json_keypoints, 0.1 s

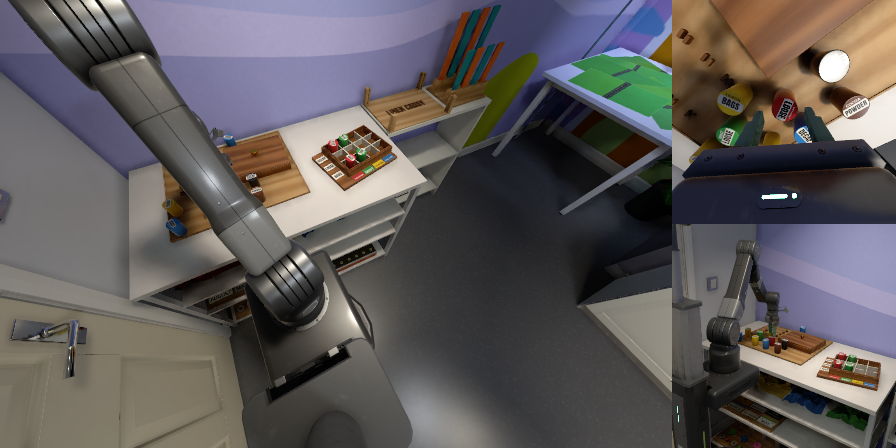R 569 90 92, 1 0 -100, -55 -83 0, 58. Base. Camera -107 -29 720, 46 -23 -86, -44 -90 0
{"arm": {"points": [568.2, 90.2, 212.1, 590.4, 122.4, 92.1, 547.4, 57.2, 92.0]}, "base": [0.0, 0.0, 0.000]}

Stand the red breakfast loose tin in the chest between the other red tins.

{"arm": {"points": [568.1, 90.1, 207.0, 590.4, 122.3, 87.0, 547.4, 57.1, 87.0]}}
